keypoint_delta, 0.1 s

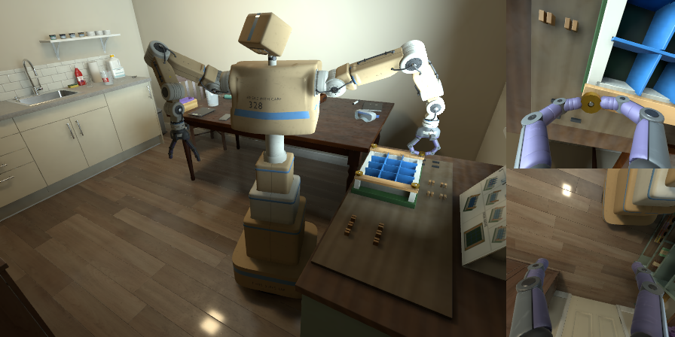R -358 565 1136, 0 100 0, 96 0 -29, 126, tips 0 -74 146, 0 74 147. L 749 615 1127, 0 100 0, -96 0 27, 22, tips 0 20 129, 0 -18 130. Base. Camera 713, -3 49 87, 100 6 0

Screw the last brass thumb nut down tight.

R500500500500500500500500500 L500499500514501497485501505t500494497i500510496 B500500500
